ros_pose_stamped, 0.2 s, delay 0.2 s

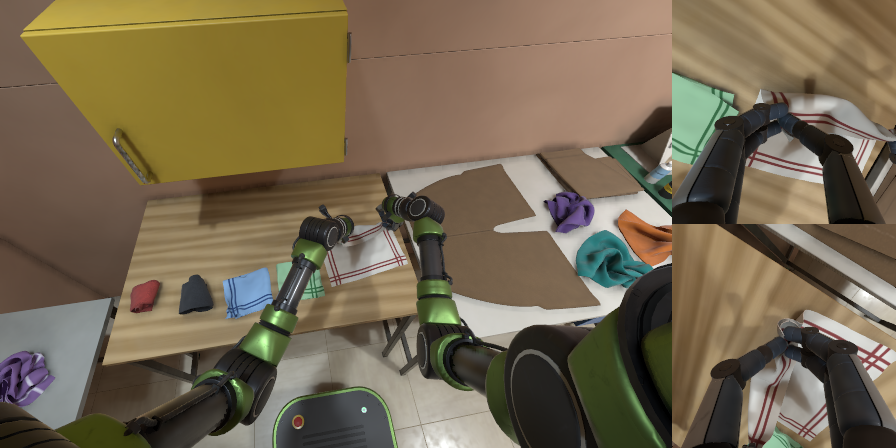R 655 -268 852, 30 4 -95, -77 -58 -27, 0, tips 0 -6 142, 12 8 145, -12 7 144. L 599 -82 874, 36 5 -93, 40 -91 10, 0, tips 0 3 143, 12 -4 144, -12 -7 146. Base. Head -9 54. Camera 106 -12 1654, 57 -9 -82, -15 -99 0
right_pose: {position: {x: 0.6552, y: -0.2682, z: 0.8523}, orientation: {x: -0.879, y: 0.452, z: -0.127, w: 0.090}}
right_gripper: {position: 0.0000}
right_thumb: {thumb_x: 0.0000, thumb_y: -0.0056, thumb_z: 0.1423}
right_index: {index_x: 0.0115, index_y: 0.0076, index_z: 0.1446}
right_middle: {middle_x: -0.0115, middle_y: 0.0067, middle_z: 0.1444}
left_pose: {position: {x: 0.5993, y: -0.0825, z: 0.8740}, orientation: {x: 0.960, y: 0.209, z: 0.185, w: 0.012}}
left_gripper: {position: 0.0000}
left_thumb: {thumb_x: 0.0000, thumb_y: 0.0029, thumb_z: 0.1426}
left_index: {index_x: 0.0115, index_y: -0.0042, index_z: 0.1444}
left_middle: {middle_x: -0.0115, middle_y: -0.0071, middle_z: 0.1460}
base: {forward: 0.0000, left: 0.0000, turn_left: 0.000}
head: {pan: -0.152, tilt: 0.951}

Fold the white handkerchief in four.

right_pose: {position: {x: 0.6297, y: -0.2709, z: 0.8517}, orientation: {x: -0.867, y: 0.484, z: -0.096, w: 0.071}}
right_thumb: {thumb_x: 0.0000, thumb_y: -0.0003, thumb_z: 0.1400}
right_index: {index_x: 0.0115, index_y: 0.0025, index_z: 0.1425}
right_middle: {middle_x: -0.0115, middle_y: 0.0017, middle_z: 0.1423}
left_pose: {position: {x: 0.5707, y: -0.0831, z: 0.8683}, orientation: {x: 0.966, y: 0.219, z: 0.138, w: 0.011}}
left_thumb: {thumb_x: 0.0000, thumb_y: -0.0035, thumb_z: 0.1396}
left_index: {index_x: 0.0115, index_y: -0.0001, index_z: 0.1423}
left_middle: {middle_x: -0.0115, middle_y: 0.0004, middle_z: 0.1427}
base: {forward: -0.0001, left: 0.0000, turn_left: 0.000}
head: {pan: -0.152, tilt: 0.949}
